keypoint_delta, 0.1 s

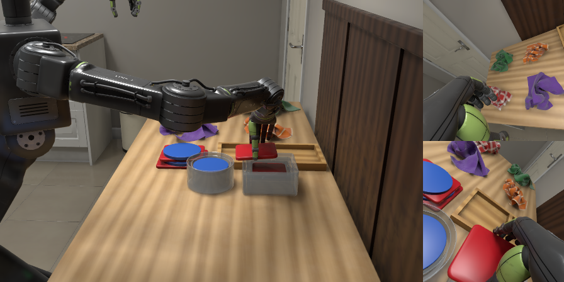R 123 485 1177, -4 100 1, 6 -1 100, 96, tips 14 -13 123, 21 102 125, 4 102 125, -12 102 121, -28 96 106. L -308 146 1619, 0 100 0, -90 0 -44, 55, tips 15 -12 124, 21 -82 126, 4 -82 125, -12 -83 122, -27 -84 109. Base. Camera 591, 0 37 93, 100 0 0

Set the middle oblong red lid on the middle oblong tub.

R533510478501500510499501489t501511503i500498501m500499500r499498501 L500500500t500500500i500500500m500500500r500500500l499499500 B500500500
